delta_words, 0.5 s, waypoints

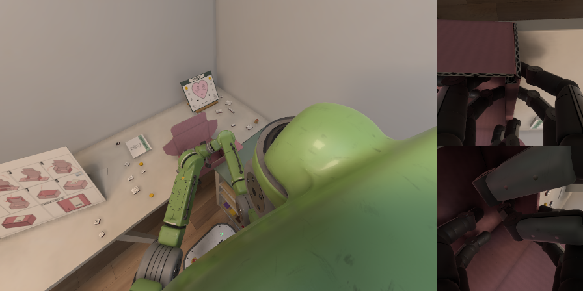R -160 684 390, -77 63 -8, -60 -76 -27, 65, tips 18 -40 147, 18 41 147, -18 35 146, -18 -35 147. L -164 703 341, -25 91 32, -80 -1 -60, 8, tips 18 12 144, 18 -11 142, -18 -11 144, -18 12 145. Base. Head -41 54. Camera 736, 0 81 58, 100 0 0

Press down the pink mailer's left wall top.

R right 2 up 11 tipaway 1 tipright 2 close 37t500505499i500459488m500500500r500500500 L left 2 away 1 tipaway 0 close 8t500500500i500506497m500507497r500500500 B500500500
